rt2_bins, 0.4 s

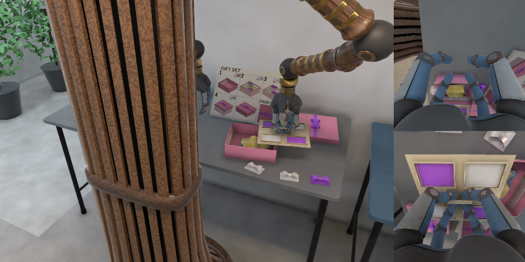R 481 -335 131, 3 -2 -100, 53 85 0, 19, tips 0 -20 177, 19 0 177, -1 19 177, -19 0 177. L 439 71 174, 0 0 -100, 56 83 0, 54, tips 0 37 179, 37 0 179, 0 -37 179, -36 0 179. Base. Camera -765 -524 858, 77 38 -52, 43 -90 -3

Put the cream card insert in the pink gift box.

0 123 198 128 126 124 121 249 128 128 128 128 129 128 129 129 128 127 127 129 128 128 128 128 128 128 185 128 128 128 128 128 128 128 128 128 128 128 128 128 128 128
